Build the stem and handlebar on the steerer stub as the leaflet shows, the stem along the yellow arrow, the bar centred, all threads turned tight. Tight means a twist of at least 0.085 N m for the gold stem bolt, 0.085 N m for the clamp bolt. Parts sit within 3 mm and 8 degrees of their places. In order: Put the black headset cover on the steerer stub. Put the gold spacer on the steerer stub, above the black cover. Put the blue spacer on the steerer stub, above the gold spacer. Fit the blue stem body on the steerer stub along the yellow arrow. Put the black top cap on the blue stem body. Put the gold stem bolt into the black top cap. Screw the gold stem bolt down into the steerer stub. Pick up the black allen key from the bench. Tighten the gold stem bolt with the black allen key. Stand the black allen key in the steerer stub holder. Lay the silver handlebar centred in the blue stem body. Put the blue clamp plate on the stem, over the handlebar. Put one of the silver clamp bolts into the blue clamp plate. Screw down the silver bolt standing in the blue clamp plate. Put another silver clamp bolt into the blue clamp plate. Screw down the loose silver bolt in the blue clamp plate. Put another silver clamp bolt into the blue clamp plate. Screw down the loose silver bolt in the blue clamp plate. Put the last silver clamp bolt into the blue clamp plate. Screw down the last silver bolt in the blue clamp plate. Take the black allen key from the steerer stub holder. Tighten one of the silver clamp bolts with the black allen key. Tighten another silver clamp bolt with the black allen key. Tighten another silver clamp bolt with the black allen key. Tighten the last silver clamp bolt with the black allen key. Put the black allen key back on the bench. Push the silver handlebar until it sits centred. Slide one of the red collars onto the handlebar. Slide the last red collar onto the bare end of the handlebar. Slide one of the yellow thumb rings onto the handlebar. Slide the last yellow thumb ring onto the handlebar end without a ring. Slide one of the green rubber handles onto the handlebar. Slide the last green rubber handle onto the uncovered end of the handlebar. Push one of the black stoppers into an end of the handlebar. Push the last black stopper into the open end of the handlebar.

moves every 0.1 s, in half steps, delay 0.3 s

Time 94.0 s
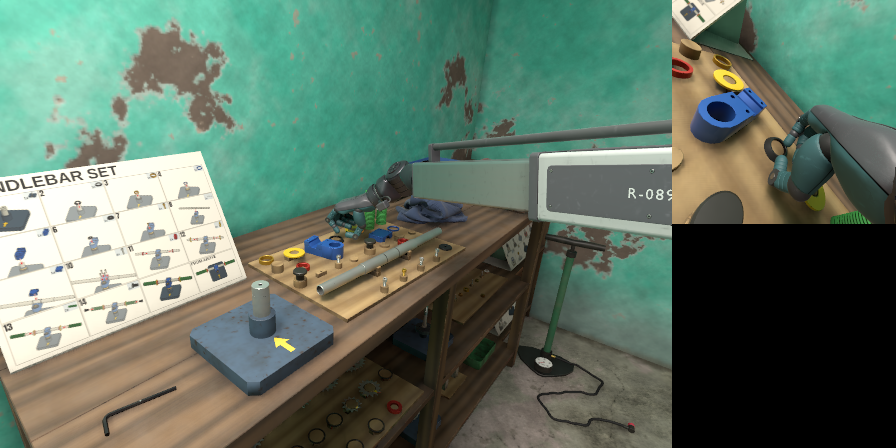C521 R505602494480598507409479536002t518533604i518562605m507536586r492531578l482533570e550552462

hold
R499500501
hold
hold
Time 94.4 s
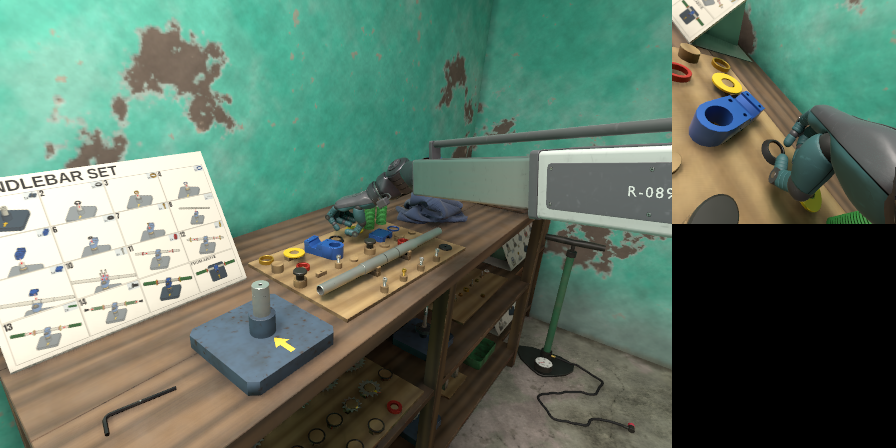C521 R505599495480598507409479536001t518533604i518562605m507536586r492531578l482532570e550550462

hold
R503512500
R506522500
R504524502
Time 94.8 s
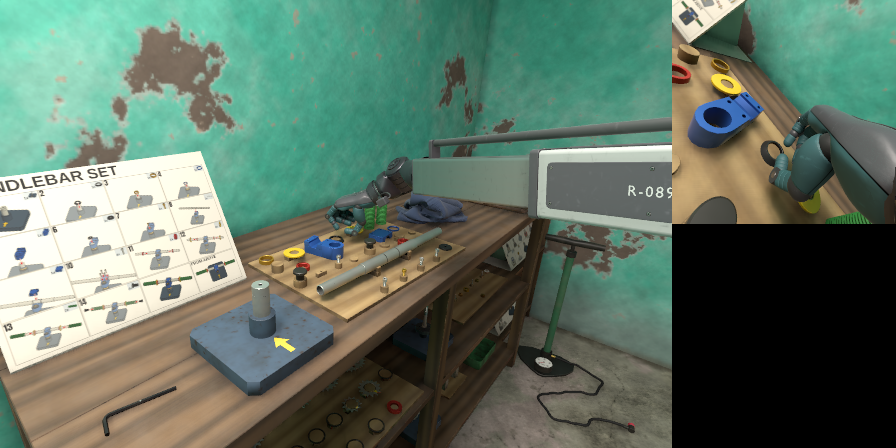C521 R505600495480598507409479536001t518533604i518562605m507536586r492531578l482532570e550550462

R501524501
R501522501
R500516500
R500510500
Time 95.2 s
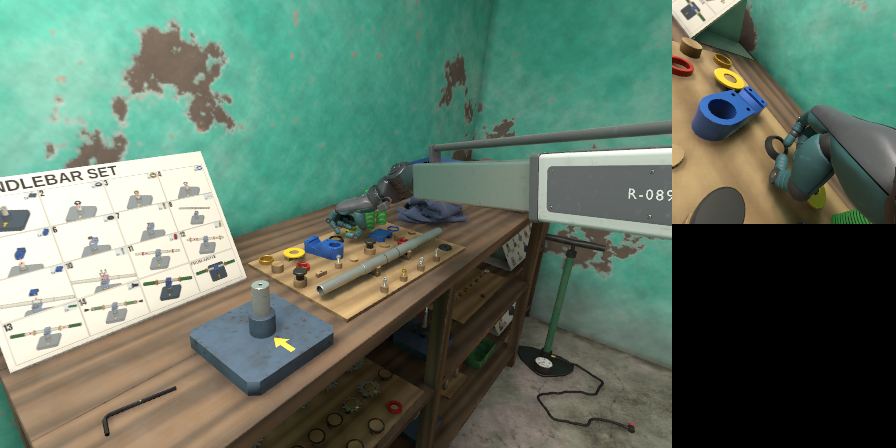C521 R506604495480598507409478536001t518533604i518562605m507536586r492531578l482532570e551555462

hold
R500510500500498500500t500502501i501497499
Rt500504501i501495499
hold
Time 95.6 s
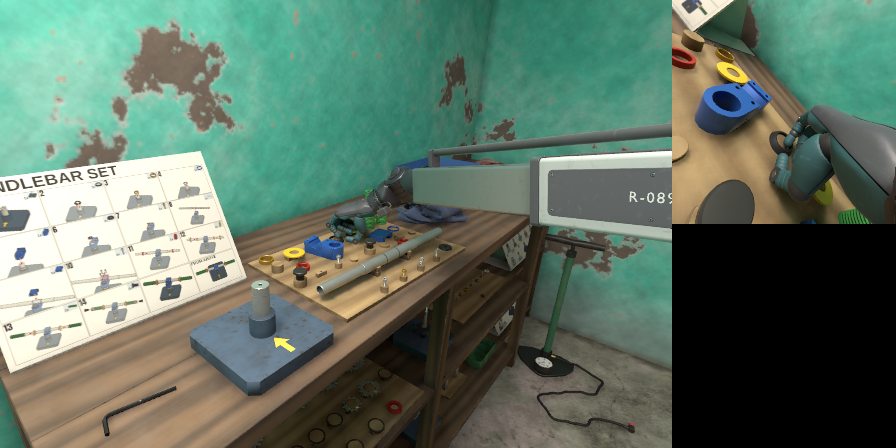C521 R506606495480598507409479536000t518534603i518562605m507536586r492531578l482532570e551556462

R497508503i500496499
Rt500503500i500496499
R497508503t500503500i501496499
Rt500503500i500501500
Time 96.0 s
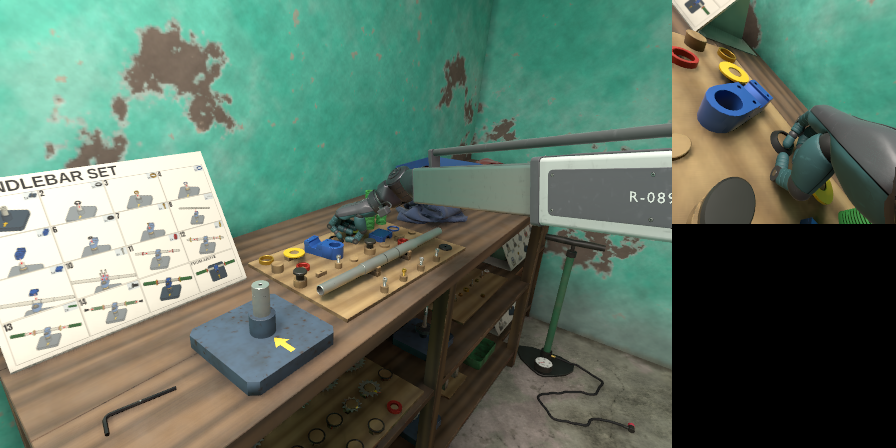C521 R506606494481598506409480535000t518536604i519558604m507536586r492531578l482532570e551556462

Rt500503500
Rt500503500
Rt500499500i500500501
Rt500502498i500496499m500500499r500499498l501500499
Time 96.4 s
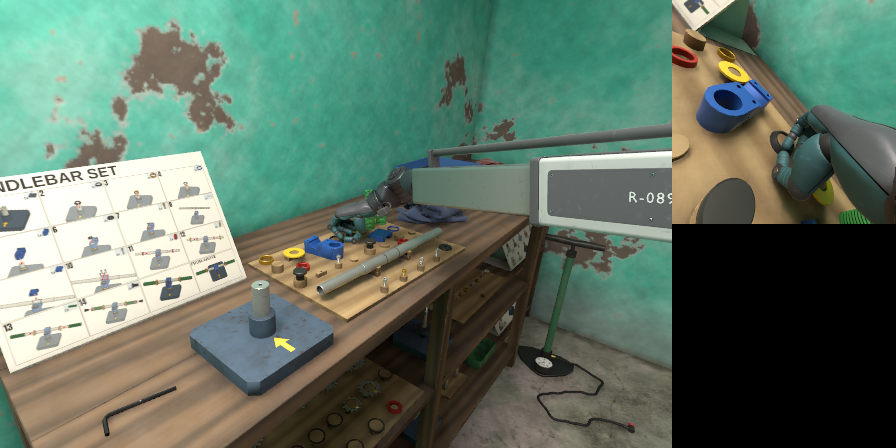C521 R506606494480598506409479535000t518539604i520556603m507536586r492531578l482532570e551556463

Rm500499497r500499496l501499497
Rm500498496l501499496
Rt501503498m500498496r500499496
hold
Rm500499497r500499496l501500499
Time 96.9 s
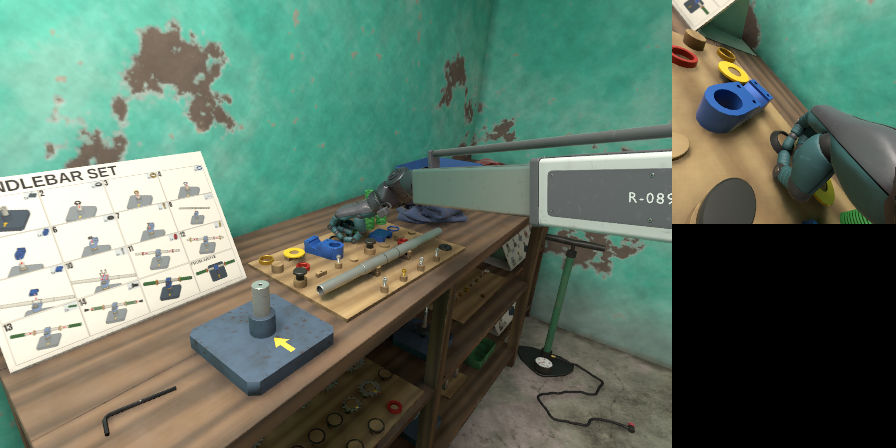C521 R506606495480598506409479535000t517539603i519555602m507536584r492531576l482532568e551556463

hold
R501504501501500501500
R501502501503500506500
R503498500504500507500
R503498500503500506500
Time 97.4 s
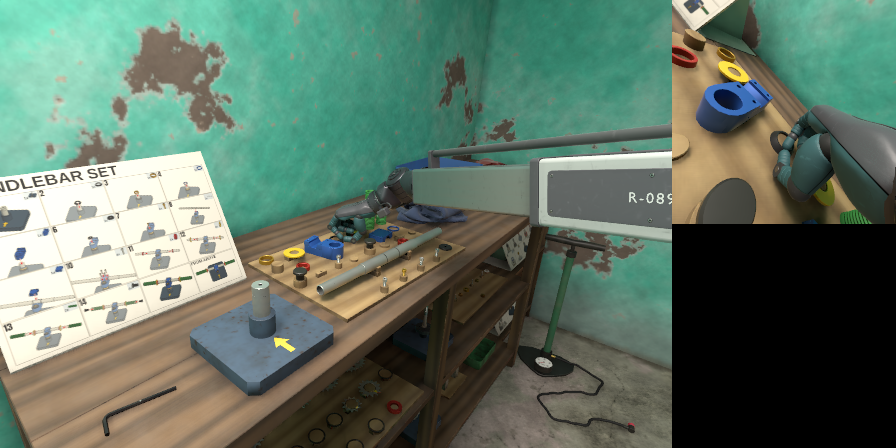C521 R506606495479598507409478535000t518540602i519555602m507534580r492530573l483531565e551557462

R503498500501500507500t500503500i501496498
R506498500t500503499m500500499r500500497l501500499
R507498499t500504499i501495497m500500498
R507498499i501494496m500500497r500500497l501500498
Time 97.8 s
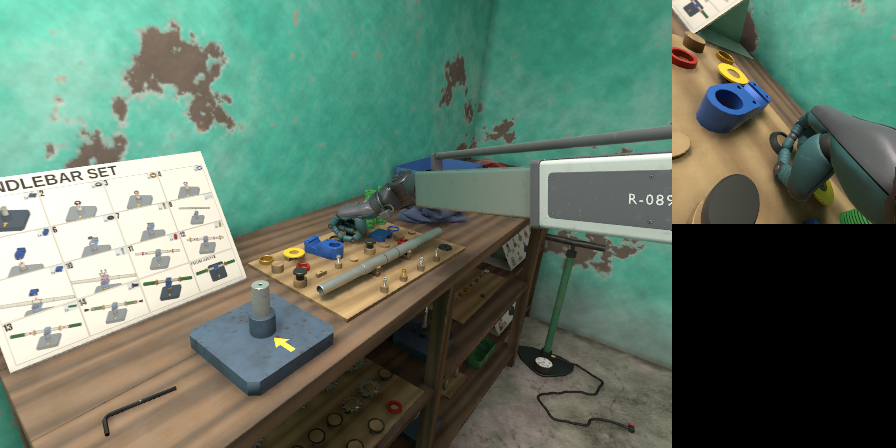C521 R506606494474596509410473534000t518541602i519555603m507534580r492530573l483531565e553558461

R507498499t500504498i501493495m500499497r500500496l501500498
Rt501504498i502492495m500499497
Rt501504497i502492495m500499497r500500496l501500498
R503502500t501504498i501494496
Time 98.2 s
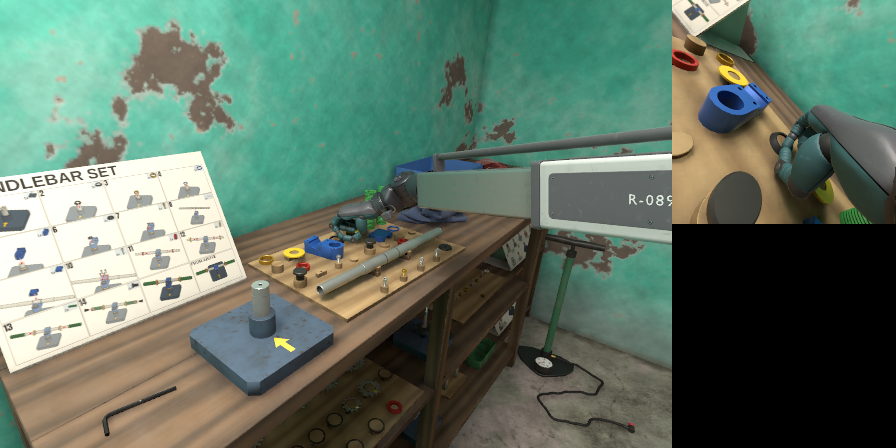C521 R506605494474596509410472534000t518544602i519555603m507534577r492530570l483531562e554558461

Rt501505497i499494496r499500497
R499500501t500504499i498496497m500500496r499500496l500500498
R499500501t500499501i499500499l500500497
Rm500501500r500500498l501500501
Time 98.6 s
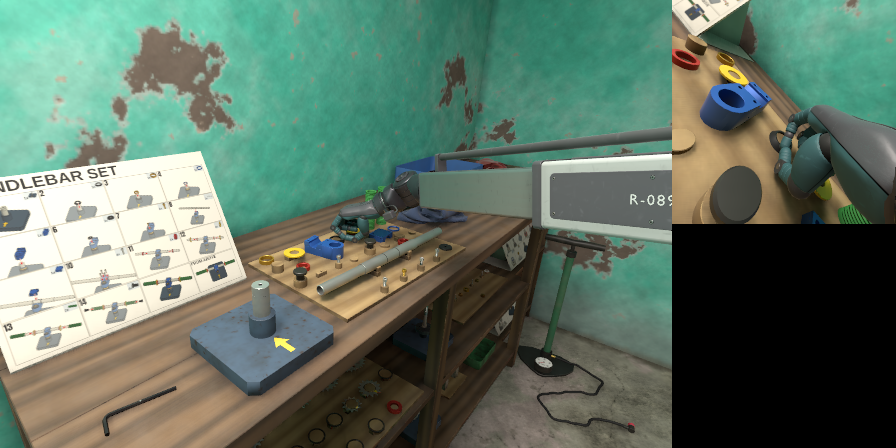C521 R507606494474596509410472534000t518543602i522553602m507533574r492529567l483531560e554558461

Rt500498500m500500503r500500501l500500502
R500496500t500497501i500501500m500501506r500500503l500501504
R500494500t500494501i499505501m499502510r499501507l500501507
Rt500492502i499508502m499502511l500501509
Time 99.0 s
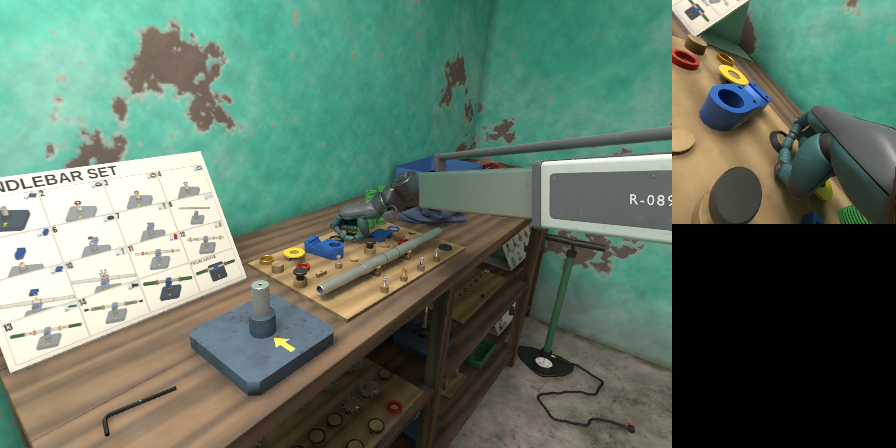C521 R507606494474596509410472534000t518542603i520554602m507533573r492529566l483531559e554558461

Rt500493502i498507502m499503509r500501503l500500506
Rt500497500m500502505r500501503
Rr500501503l500501502
R494502503497500494500l500501502
